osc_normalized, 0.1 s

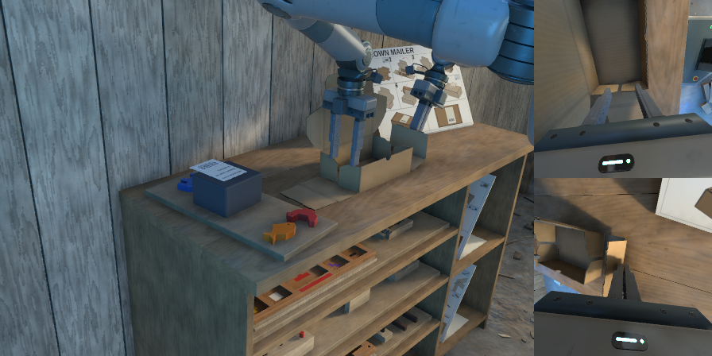R 641 -229 55, -6 42 -90, 14 -89 -43, 3. L 588 82 82, 0 1 -100, -99 -16 0, 56. Base. Camera -347 960 583, 75 -52 -41, -56 -83 3

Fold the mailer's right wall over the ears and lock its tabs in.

[-0.013, 0.074, 0.033, 0.057, 0.004, -0.002, 0.77, 0.000, 0.000, 0.000, 0.000, 0.000, 0.000, 0.12, 0.000, 0.000, 0.000]
